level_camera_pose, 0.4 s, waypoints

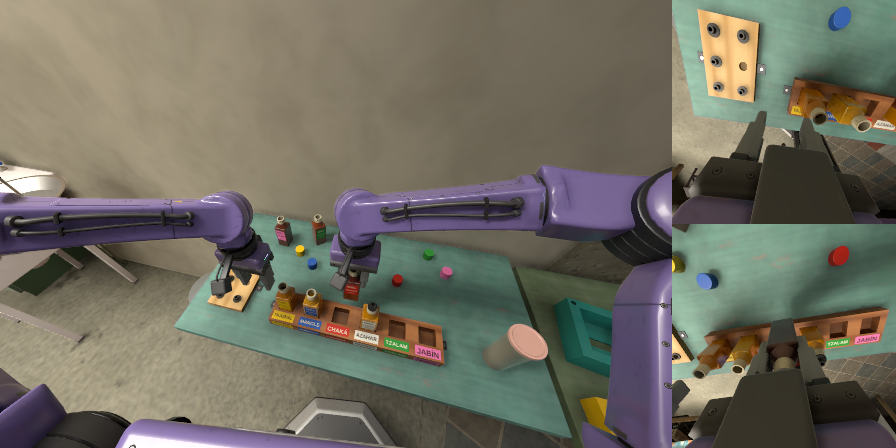R 40 462 270, 1 100 1, 98 -1 -20, 38. L -182 467 268, 1 100 0, 97 -1 -23, 49. Base. Head 5 46. Camera 1361, 0 72 69, 100 0 0
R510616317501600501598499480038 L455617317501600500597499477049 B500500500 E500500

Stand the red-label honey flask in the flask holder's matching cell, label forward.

R503620308500600500598500479030 L432635321500600500597500477049
